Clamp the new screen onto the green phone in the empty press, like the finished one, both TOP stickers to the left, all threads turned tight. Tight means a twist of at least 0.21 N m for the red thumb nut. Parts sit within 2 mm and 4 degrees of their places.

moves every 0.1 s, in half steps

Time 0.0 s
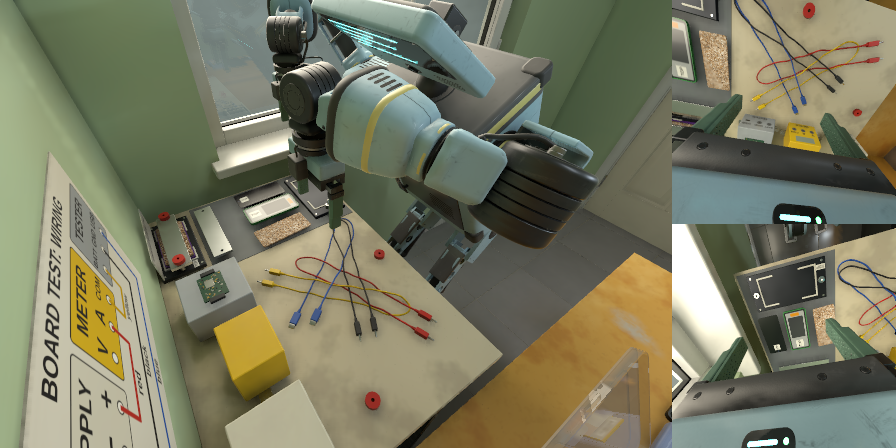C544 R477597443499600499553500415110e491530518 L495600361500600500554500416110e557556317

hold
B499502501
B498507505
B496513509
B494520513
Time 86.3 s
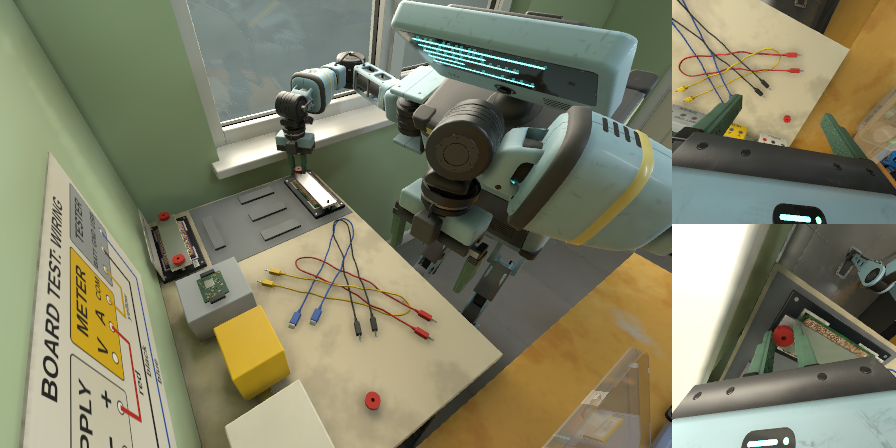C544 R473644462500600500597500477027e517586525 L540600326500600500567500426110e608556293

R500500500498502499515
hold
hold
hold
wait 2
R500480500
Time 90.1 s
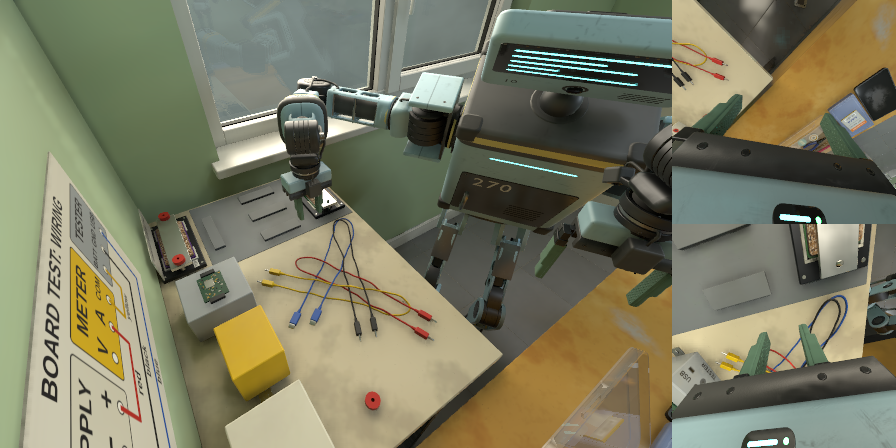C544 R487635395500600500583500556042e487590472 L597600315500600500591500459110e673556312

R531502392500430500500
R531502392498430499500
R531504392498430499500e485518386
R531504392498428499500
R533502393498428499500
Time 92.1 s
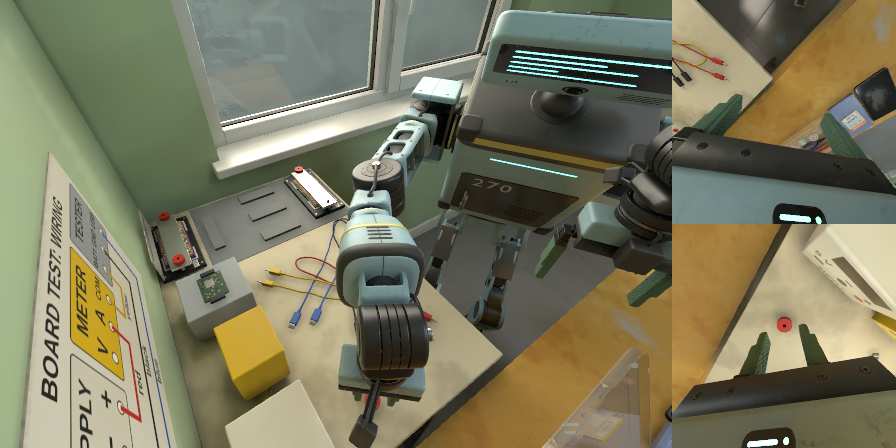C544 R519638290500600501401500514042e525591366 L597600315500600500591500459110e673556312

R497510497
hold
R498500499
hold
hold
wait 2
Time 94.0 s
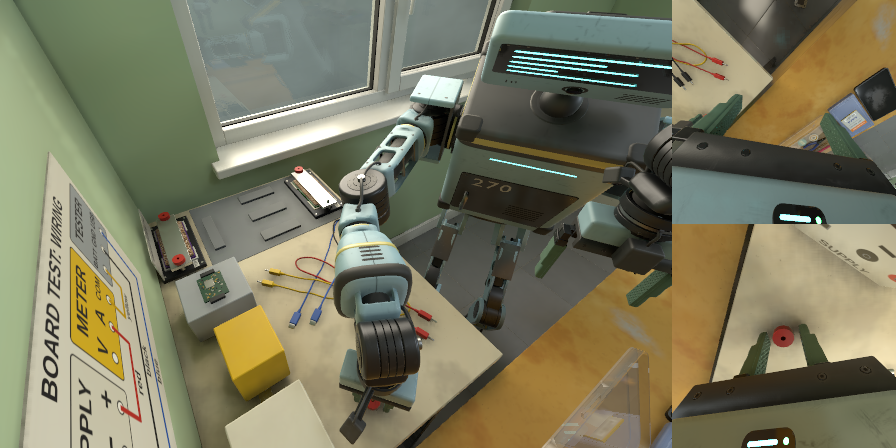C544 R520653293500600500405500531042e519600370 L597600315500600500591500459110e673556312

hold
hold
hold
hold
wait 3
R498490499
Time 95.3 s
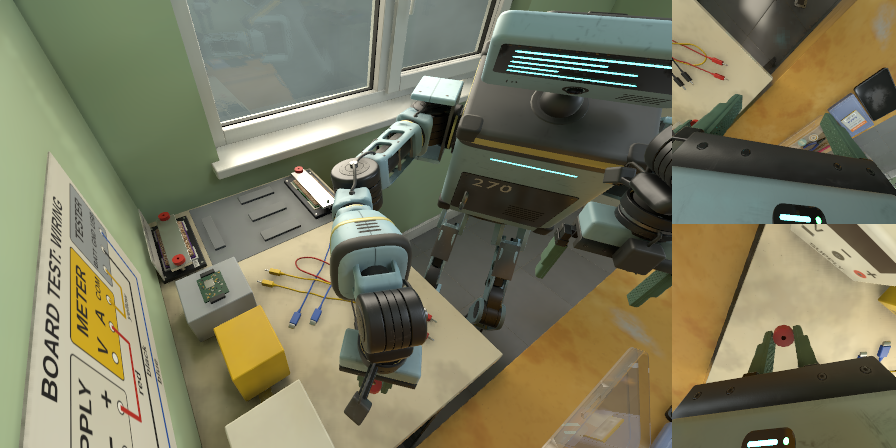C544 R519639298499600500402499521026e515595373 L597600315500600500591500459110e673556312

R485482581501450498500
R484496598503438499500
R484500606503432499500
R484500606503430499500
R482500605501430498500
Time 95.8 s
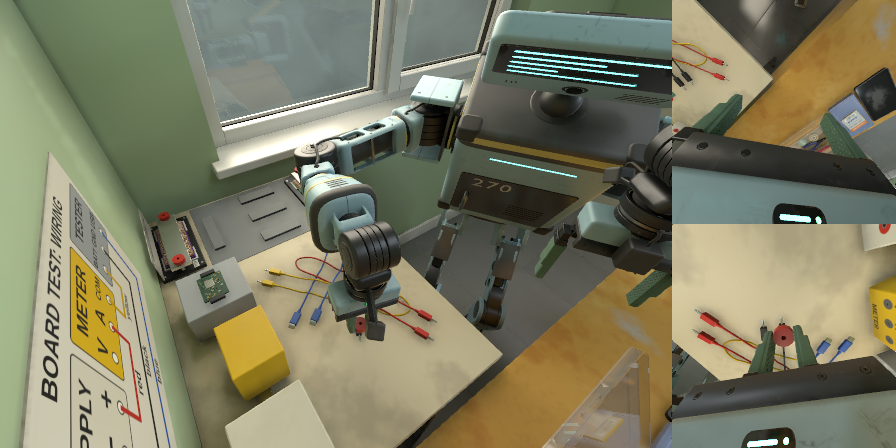C544 R515638321499600499405499468026e494597395 L597600315500600500591500459110e673556312

R483502608501430498500
R483502608503430499500
R483500608503430499500
R482500607503430499500
R482500607503430499500
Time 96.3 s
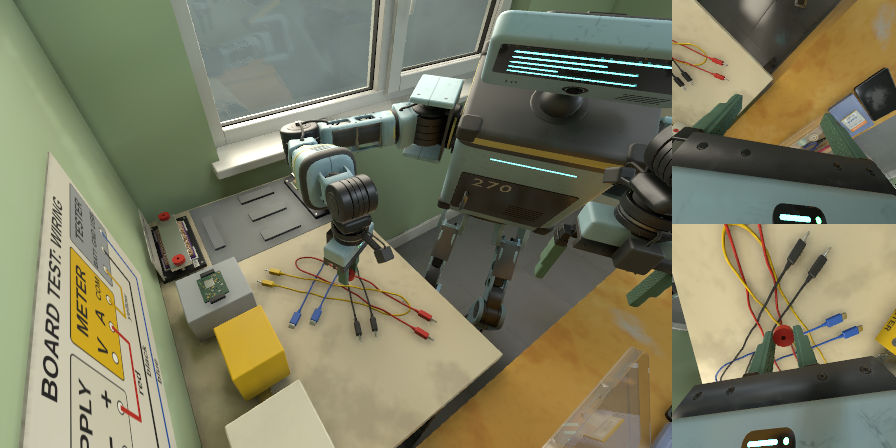C544 R510638350499600499444499417026e483597422 L597600315500600500591500459110e673556312

R484500606501430498500
R484500606501430498500
R482500605503432499500
R482500605503432499500
R482500605501430498500
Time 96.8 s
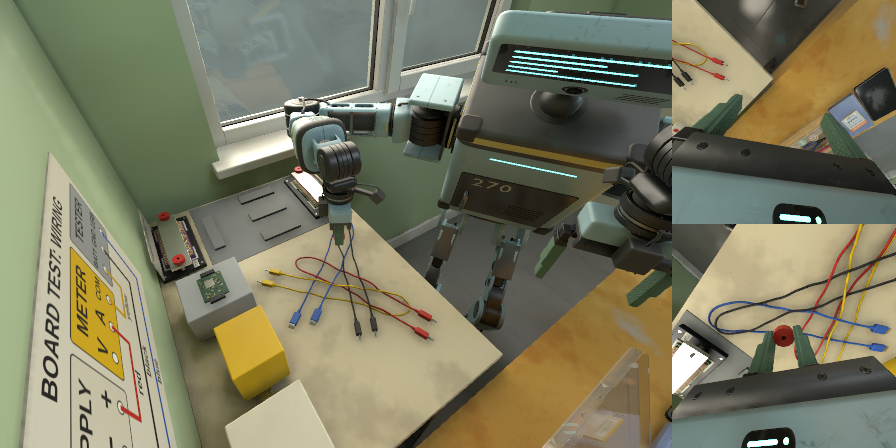C544 R505638379500600500506500400026e482595452 L597600315500600500591500459110e673556312

R482500605501430498500
R482500605500432500500
R482500605500432500500
R482498605501430498500e563478616
R483498602501432498500e571480608
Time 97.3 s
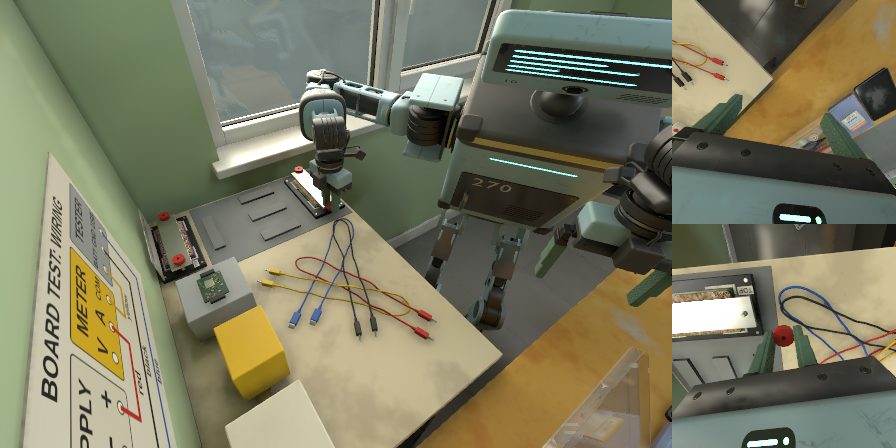C544 R500638411500600500570500428026e494587485 L597599315500600500591500459110e673556312

R486500586500442500500e568484590
R489504570500454500500e558490562
R491510541500472500500
R497516518500486500500
hold
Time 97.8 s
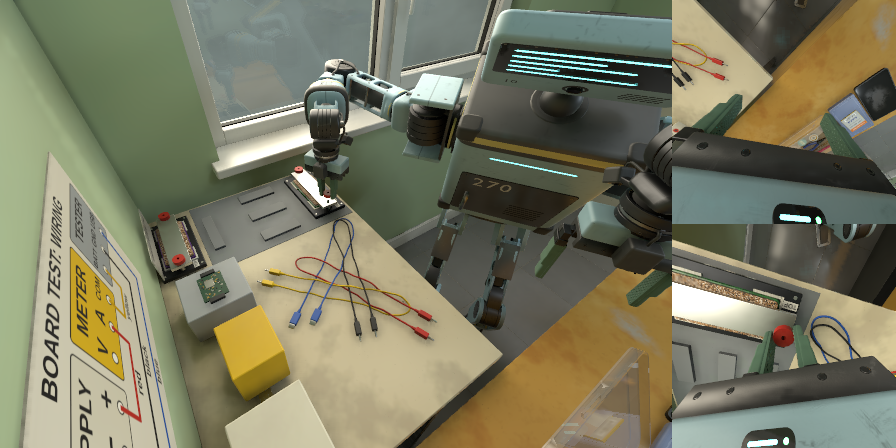C544 R498640424500600500588500452026e507585501 L597600315500600500591500459110e673556312

R500504500
hold
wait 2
R499504497
R497508495
R497508495
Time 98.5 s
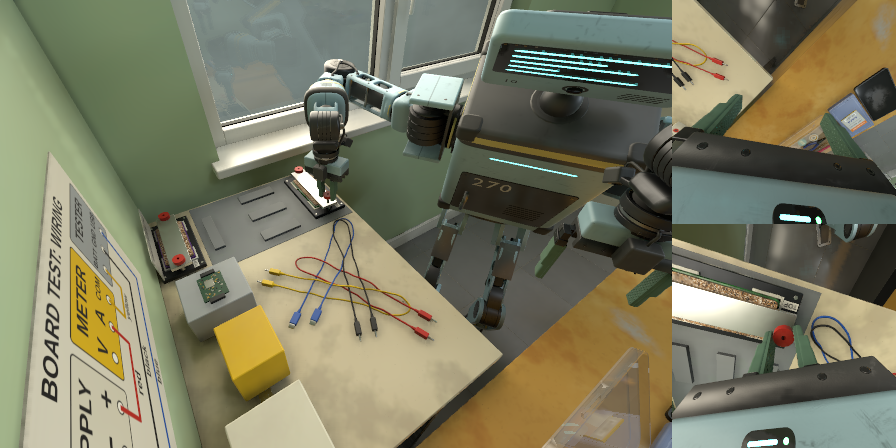C544 R498641423500600500588500452026e507585500 L597600315500600500591500459110e673556312

R501506498
R500508500
R499508502
R500506500
R500502500
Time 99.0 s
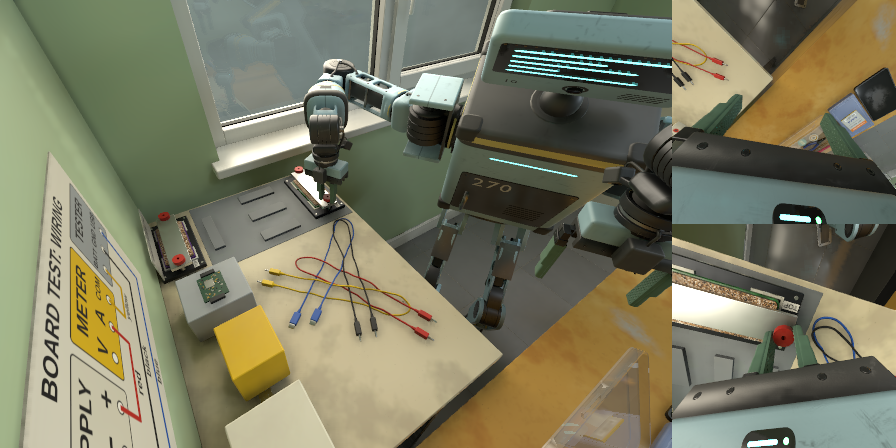C544 R497643423500600500588500452026e506585500 L597600315500600500591500459110e673556312

hold
hold
R500502500
R500506500500508500500
R500506500502548501500
R500504500502590501500e498500499
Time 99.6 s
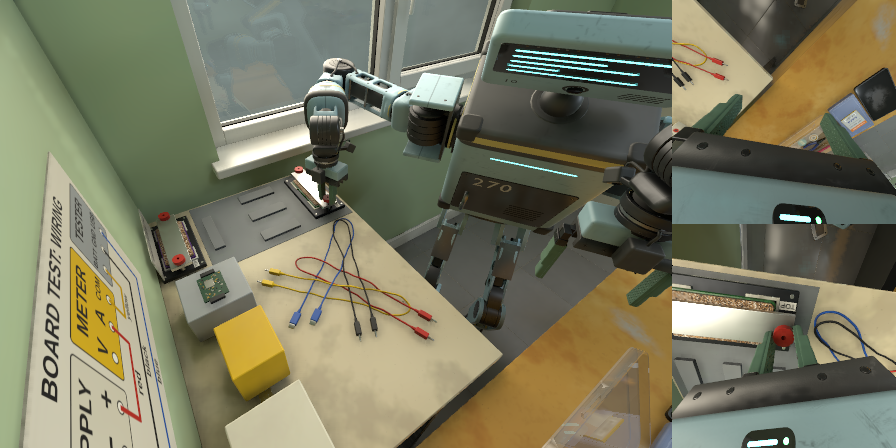C544 R497644423500600500574500433026e506584500 L597600315500600500591500459110e673556312

R500504500502610501500
R500504500502614501500e497500495
R500504500502614501500
R500504500502616501500e497498495
R503504499502616501500
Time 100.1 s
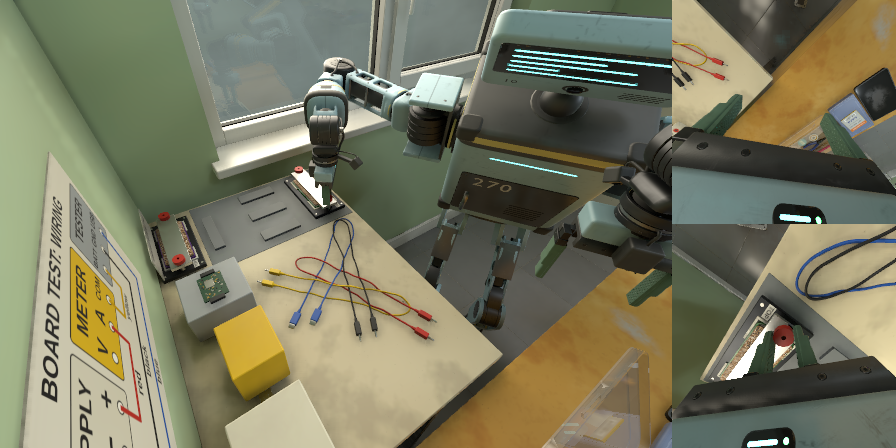C544 R497644423500600500477500403026e507584500 L597599315500600500591500459110e673556312

R503504499502614501500e498500499
R501504498503614499500
R501502498503614499500
R501502496502616501500e495500494
R501502496502616501500
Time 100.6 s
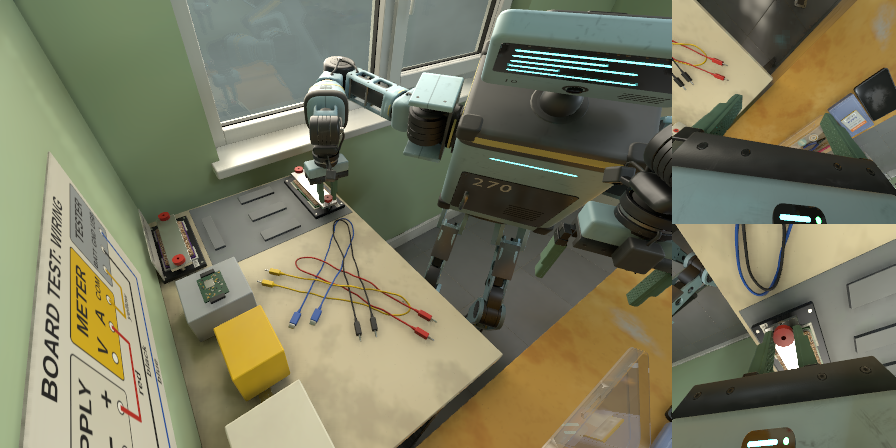C544 R497644424500600501404500473026e507583500 L597599316500600500591500459110e673556312

R501502496500614500500e499502497
R501502496500614500500
R499502496500614500500
R499502496502616501500e497498497
R499502496502616501500
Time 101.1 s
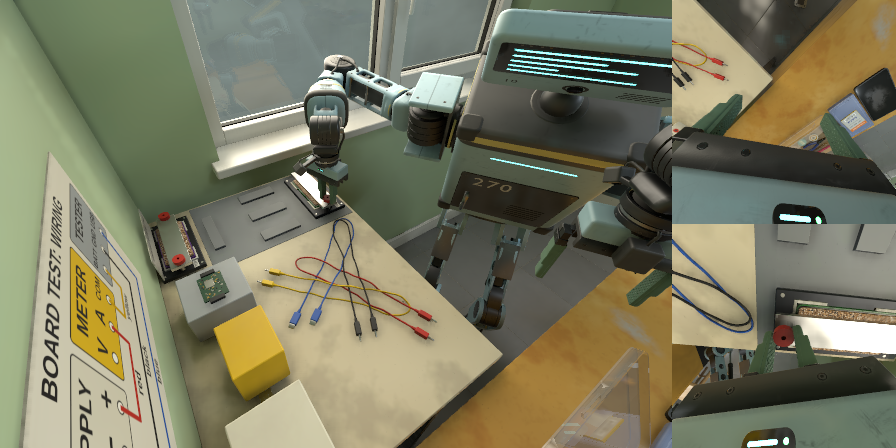C544 R498644424501600500429501571026e507582500 L597600316500600500591500459110e673556312

R499502496502614501500e497500497
R497502495501614503500
R497502497501616503500e497500495
R497502497502616501500
R497502497502614501500
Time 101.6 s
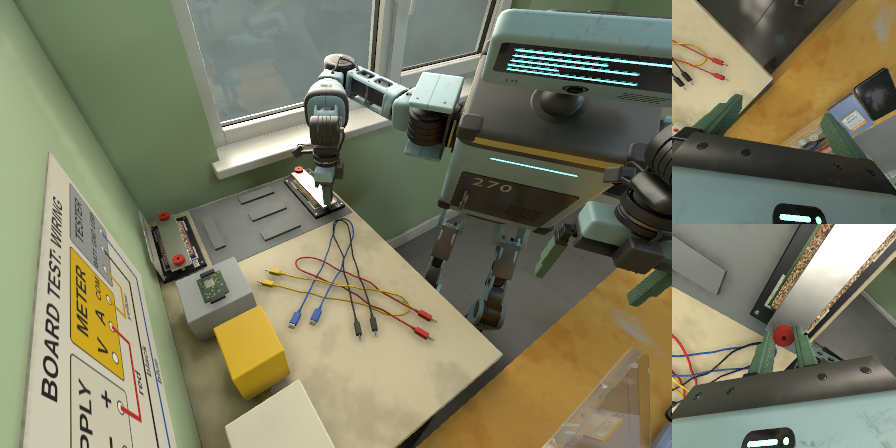C544 R498644423501600499517501598026e507581500 L597599315500600500591500459110e673556312

R497502497502614501500e497500497
R497502497502616501500
R496502499504616501500
R498502499504608501500e496502499
R498502499502568501500
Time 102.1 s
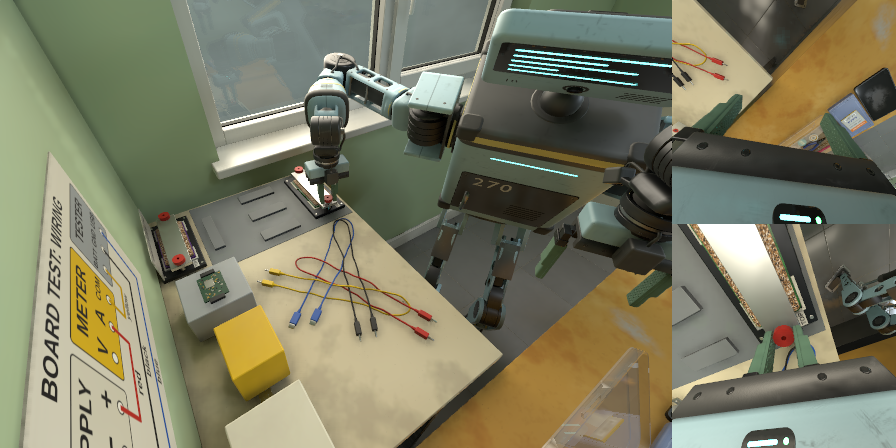C544 R498644423500600499596500528026e507581500 L597600315500600500591500459110e673556312

hold
hold
hold
R498502499500500500510
R498502499500500500509
hold
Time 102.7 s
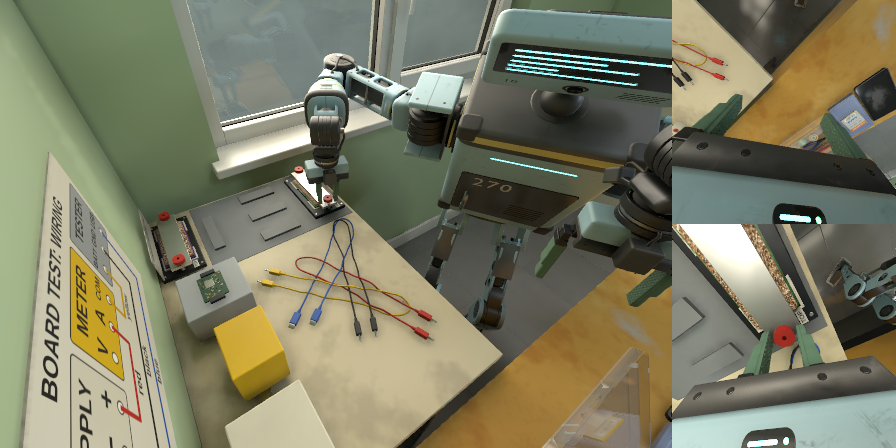C544 R497644423500600499597500524036e507581500 L597600315500600500591500459110e673556312

hold
R502500501500494500500
R502500501500454500500
R500500500500410500500
R499500502500390500500e500504500
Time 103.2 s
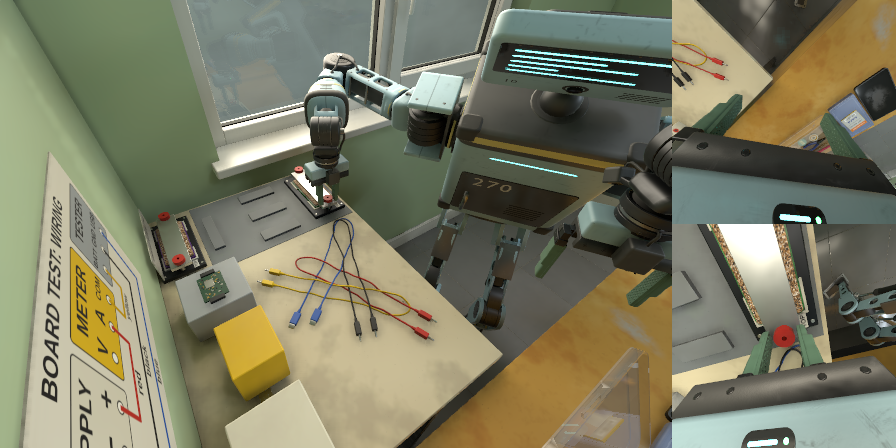C544 R498644423500600500583500555035e507580499 L597600315500600500591500459110e673556312

R500500500498384499500
R500500500498382499500e501506503
R500498500500382500500
R500498500500382500500
R500500500498382499500e500506500
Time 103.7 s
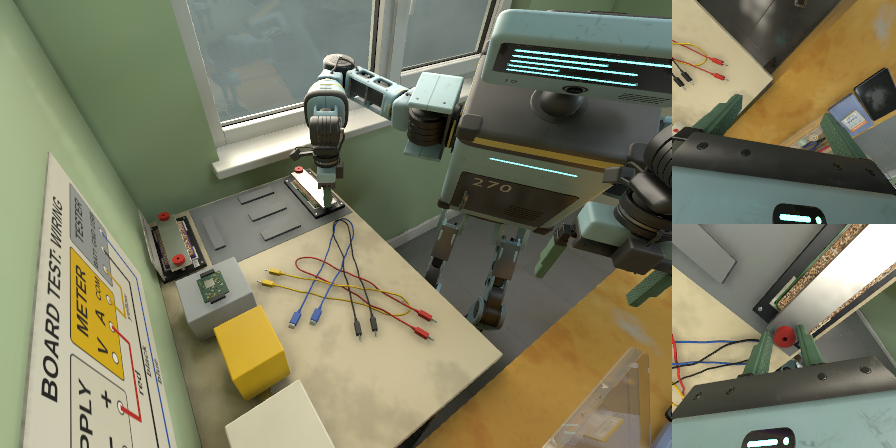C544 R498644423500600500489500599035e507581499 L597600315500600500591500459110e673556312

R500500500498382499500
R500500500498382499500
R500502500500382500500e498506499
R500500500500382500500
R500500500498382499500
